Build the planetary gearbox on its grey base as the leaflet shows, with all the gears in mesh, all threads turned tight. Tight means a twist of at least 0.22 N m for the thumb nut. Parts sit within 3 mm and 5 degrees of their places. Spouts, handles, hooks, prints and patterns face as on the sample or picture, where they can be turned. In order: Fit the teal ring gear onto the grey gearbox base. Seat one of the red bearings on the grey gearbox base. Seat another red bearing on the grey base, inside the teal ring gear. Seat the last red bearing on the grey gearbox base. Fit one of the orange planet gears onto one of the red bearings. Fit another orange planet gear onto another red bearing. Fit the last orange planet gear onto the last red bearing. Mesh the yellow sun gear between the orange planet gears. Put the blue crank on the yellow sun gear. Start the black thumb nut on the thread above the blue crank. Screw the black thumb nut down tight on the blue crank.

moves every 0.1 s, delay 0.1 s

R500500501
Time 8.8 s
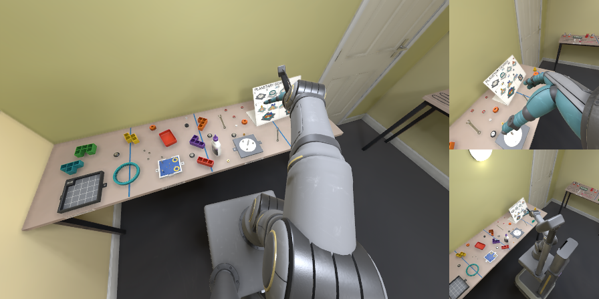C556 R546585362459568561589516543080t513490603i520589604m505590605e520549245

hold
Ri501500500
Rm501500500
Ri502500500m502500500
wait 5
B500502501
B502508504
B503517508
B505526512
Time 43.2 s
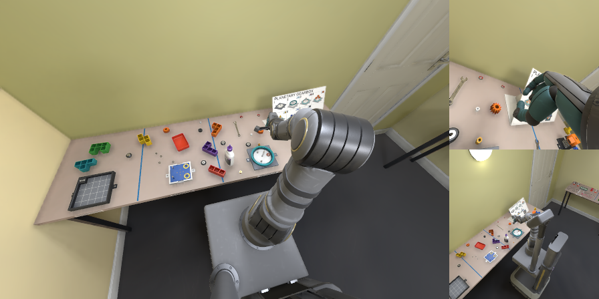C556 R550631386496590544534460585007t514526590i515554591m505536562e536546287

R479471550516517501500
R483479540513514500500
R487486530509510500500
R493493517505506500500
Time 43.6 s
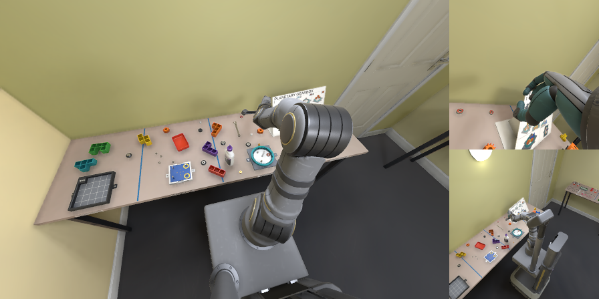C556 R544622400503582558546448572007t514526590i515554591m505536562e535548293

R497497509503503500500
hold
R500499501
hold
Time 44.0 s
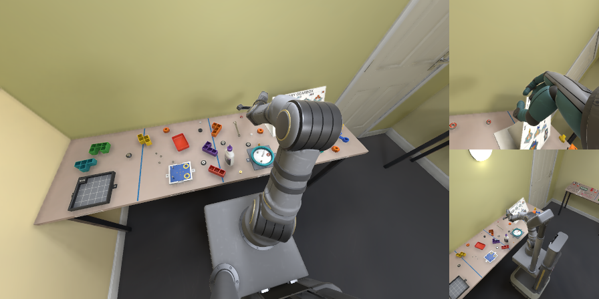C556 R542620405506579561550445566007t514526590i515554591m505536562e535550297

hold
hold
hold
R501500500
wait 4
B505493500
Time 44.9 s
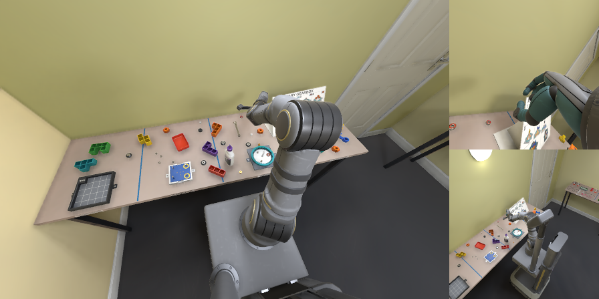C556 R542620405506579561550444566007t514526590i515554591m505536562e535550296

B514481500
B524468499
B529460499
B531457499
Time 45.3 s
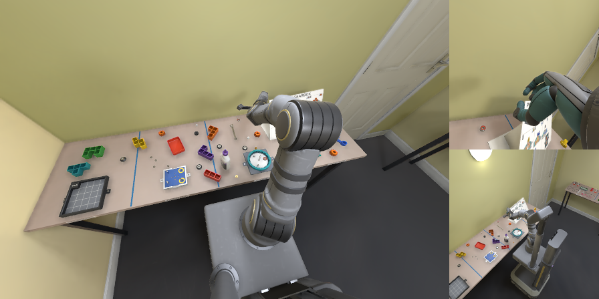C556 R543620405506579561550444566007t514526590i515554591m505536562e535550297

B529460500
B524468500
B515480500
hold
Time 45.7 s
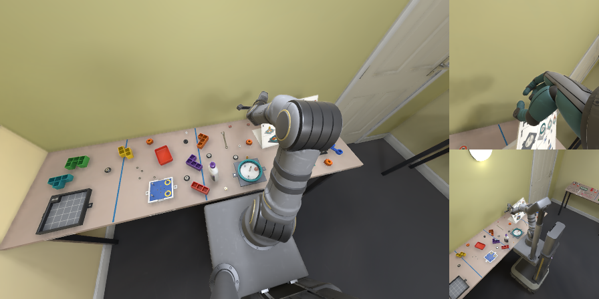C556 R542621404506579561550445567007t514526590i515554591m505536562e534550295

hold
hold
hold
hold
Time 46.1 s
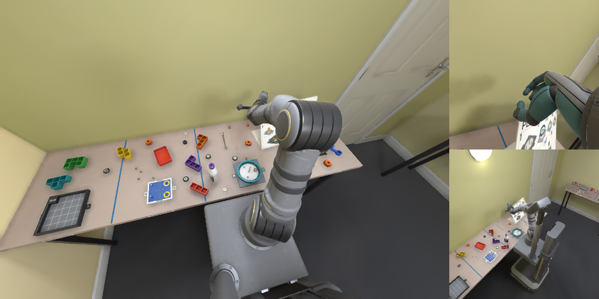C556 R542620405506579561550444566007t514526590i515554591m505536562e535550296

R499497504498501500500t500495500i499504500
R496496510495501501500t500492501i499507500
R493505520490501501500
R490519528486502502500t499496500
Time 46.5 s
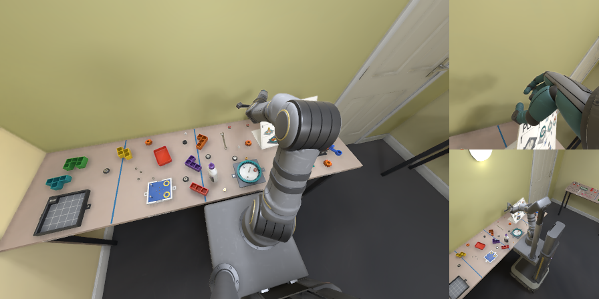C556 R541620407506582558551448568016t514519591i514560591m505536562e534550298

R489537531482502503500
R490549530480503503500i500501500
R492557525478503503500
R494561520477503503500
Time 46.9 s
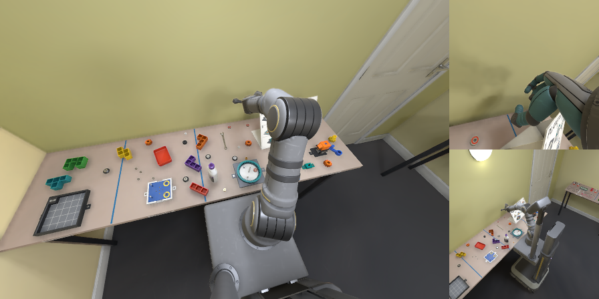C556 R538634416505592539555465576018t513518590i514561591m505536562e533559311

R496563515477503504500
R498564511478503504500
R499561507479503504500
R499556505481502503500
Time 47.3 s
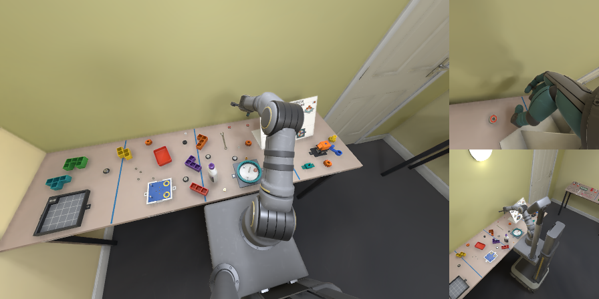C556 R537654420502599514559487580018t513518590i514561591m505536562e536573323

R499545503485501502500
R500533502490501501500
R501519501
hold
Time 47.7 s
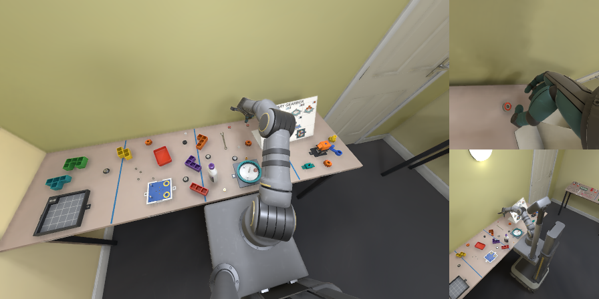C556 R537667420500600500560499580018t513518590i514561591m505536562e537584329

hold
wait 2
R500504499
R500509499
R499517498
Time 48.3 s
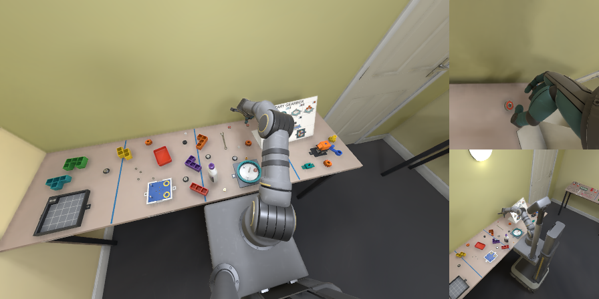C556 R537668420500600500560500580018t513518590i514561591m505536562e537585330

R499522499
R500523499
R500521499
R500516499500500501500
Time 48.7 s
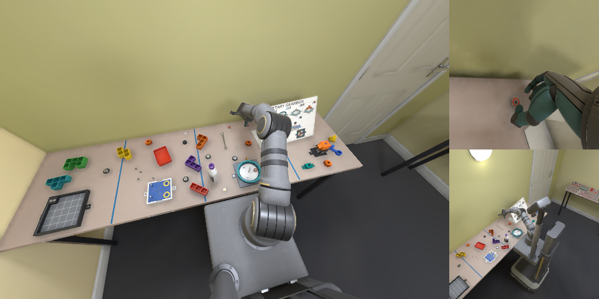C556 R537675420500600500560500580018t513518590i514561591m505536562e536588331

R500512500
R500507500
hold
R500501500
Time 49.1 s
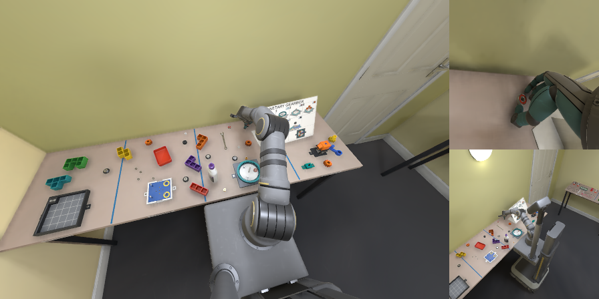C556 R537679420500600500560500580018t513518590i514561591m505536562e536590332

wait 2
Rt501503500i500498500
Rt501505500i500495500
hold
Ri500496501
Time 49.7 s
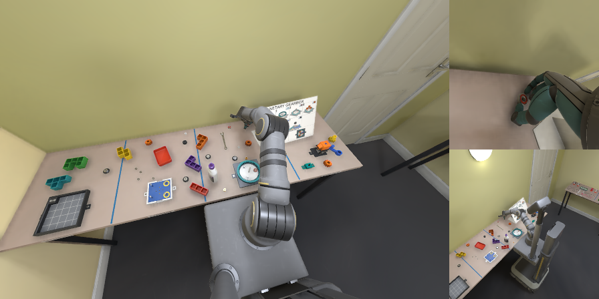C556 R537679420500600500560500580013t514522590i514558591m505536562e536590332

Ri500496501
Rt500501500i500496501
Rt500502500i500495500
Rt500499500i500499500
Rt500502499i500498499m500500499
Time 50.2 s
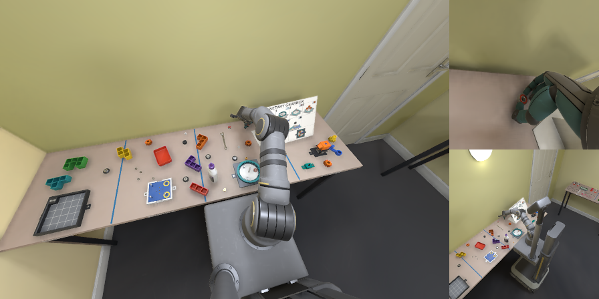C556 R537679420500600500560500580009t514523591i515554592m505536562e536590332

Rt501504498i501496498m500500497
hold
Rt501505499i501496499m500500497
Rt500502500i500497500m500500497
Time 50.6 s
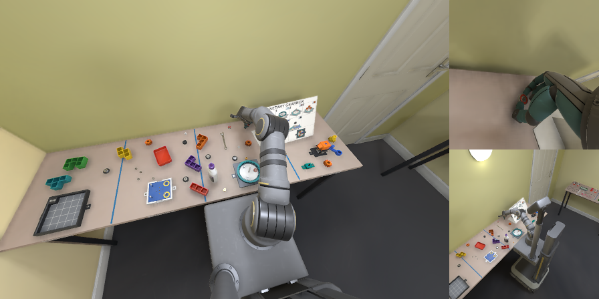C556 R537679420500600500560500580008t515524590i515553591m505536560e536590332

Ri500498500
Rm500500498
Rt500503499m500501499
Ri501497499m500501499
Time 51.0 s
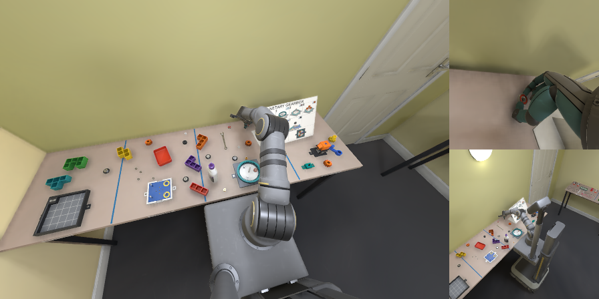C556 R537679420500600500560500580008t515524591i515553591m505537557e536590332

R500499500t500504498i501496498m500501498
R500496500t500505498m500500498
R500491500t500503499i500497499m500500498
R501484500502500499500t500502499i500498499m500499500
